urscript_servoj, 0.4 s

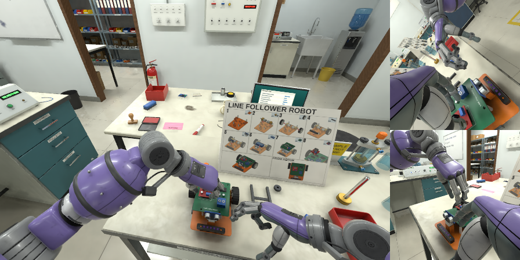R joints -15 26 23 135 80 -66 -9, 273 -169 107, -7 63 -77, 93 32 17, 80, tips 15 -1 124, 24 95 126, 6 94 126, -10 40 66. L joints 66 19 -57 106 68 -75 -47, 400 -83 124, 22 -10 -97, 34 94 -2, 32, tips 15 -24 124, 24 -70 125, 6 -70 125, -10 -40 66. Torso joints 477. Base. Camera 148 -14 560, 78 -13 -61, -16 -99 0
servoj([-0.2678, 0.4480, 0.3945, 2.3617, 1.4039, -1.1510, -0.1606]) # right
rq_move(42) # right
set_thumb([0.015, -0.001, 0.124]) # right
set_index([0.024, 0.095, 0.126]) # right
set_middle([0.006, 0.094, 0.126]) # right
set_ring([-0.010, 0.040, 0.066]) # right
servoj([1.1480, 0.3384, -0.9970, 1.8479, 1.1940, -1.3030, -0.8231]) # left
rq_move(170) # left
set_thumb([0.015, -0.024, 0.124]) # left
set_index([0.024, -0.070, 0.125]) # left
set_middle([0.006, -0.070, 0.125]) # left
set_ring([-0.010, -0.040, 0.066]) # left
set_torso([0.477])
set_base([0.000, 0.000, 0.0000])

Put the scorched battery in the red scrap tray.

servoj([-0.2679, 0.4480, 0.3948, 2.3614, 1.4047, -1.1510, -0.1613]) # right
set_index([0.024, 0.095, 0.125]) # right
set_ring([-0.010, 0.040, 0.067]) # right
servoj([1.1905, 0.1961, -1.0135, 1.6457, 1.3176, -1.3775, -0.8118]) # left
rq_move(168) # left
set_thumb([0.015, -0.023, 0.124]) # left
set_index([0.024, -0.071, 0.125]) # left
set_middle([0.006, -0.071, 0.125]) # left
set_base([0.000, 0.000, -0.0001])
